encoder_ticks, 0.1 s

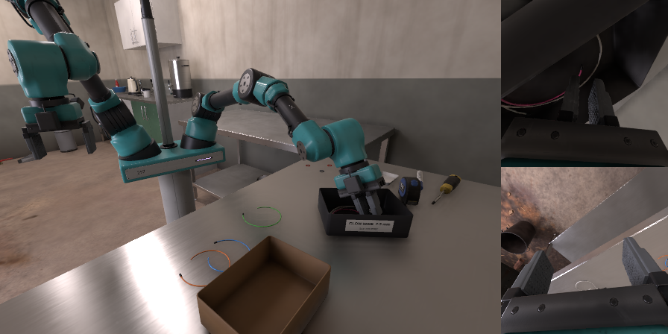R joints -2 21 111 -26 52 31, 551 -328 203, 0 0 -100, 20 98 0, 94. L joints -1 70 45 -35 35 -50, 945 270 41, 54 3 -84, 78 36 51, 16. Camera 1243 -209 363, -82 44 -37, 49 87 -4
2020,2285,3309,1753,2643,2396,94,2040,2849,2565,1653,2444,1482,16

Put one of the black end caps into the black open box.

2020,2285,3309,1753,2643,2396,94,2038,2842,2572,1653,2446,1483,16
